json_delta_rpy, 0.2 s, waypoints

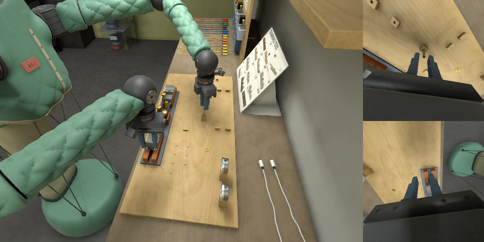R 670 -262 164, -1 0 -100, -99 -10 1, 28. L 830 51 98, 0 0 -100, 51 -86 0, 22. Base. Camera 866 -743 720, -13 73 -67, 99 15 -3

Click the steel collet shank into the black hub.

{"right": {"position": {"x": -0.4, "y": -0.7, "z": -0.1}}, "left": {"position": {"x": -0.6, "y": -0.6, "z": -13.8}, "rotation": {"roll": -0.1, "pitch": 0.0, "yaw": 0.0}}, "base": {"forward": 0.0, "left": -0.1, "turn_left": 0.0}}
